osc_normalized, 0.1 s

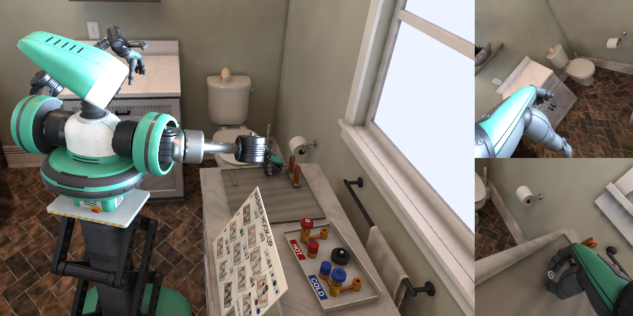R 541 -517 826, 0 -1 -100, 74 -67 1, 23, tips 15 29 124, 24 68 125, 6 66 125, -10 40 65, -21 39 59. L 490 83 1237, 0 0 -100, -100 0 0, 96, tips 15 12 123, 21 -106 124, 4 -106 125, -13 -107 122, -28 -104 102. Base. Camera -918 -646 1884, 81 16 -56, 22 -97 4

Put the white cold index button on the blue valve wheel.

[0.004, -0.002, 0.003, 0.000, 0.000, 0.000, 0.55, 0.000, 0.000, 0.000, 0.000, 0.000, 0.000, 0.000, 0.000, 0.000, 0.000, 0.000, 0.000, 0.000, 0.000, 0.000, 0.000, 0.000, 0.000, 0.000, 0.000, 0.000, -1.00, 0.000, 0.000, 0.000, 0.000, 0.000, 0.000, 0.000, 0.000, 0.000, 0.000, 0.000, 0.000, 0.000, 0.000, 0.000, 0.000, 0.000, 0.000]
